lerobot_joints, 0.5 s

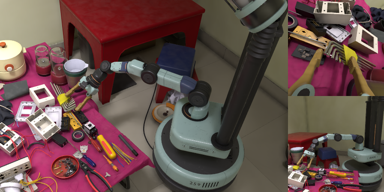R joints 9 75 35 -132 -45 -93, 603 29 331, 59 44 -68, 75 -61 26, 73. Torso joints 130. Camera 163 1020 1391, 9 -72 -69, -98 -19 8
{"j1.pos": 9.4, "j2.pos": 74.7, "j3.pos": 34.8, "j4.pos": -132.2, "j5.pos": -45.2, "j6.pos": -93.4, "grip.pos": 73, "t1.pos": 130.0}

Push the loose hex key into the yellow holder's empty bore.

{"j1.pos": 10.0, "j2.pos": 75.7, "j3.pos": 34.2, "j4.pos": -130.4, "j5.pos": -46.4, "j6.pos": -94.9, "grip.pos": 92, "t1.pos": 129.0}
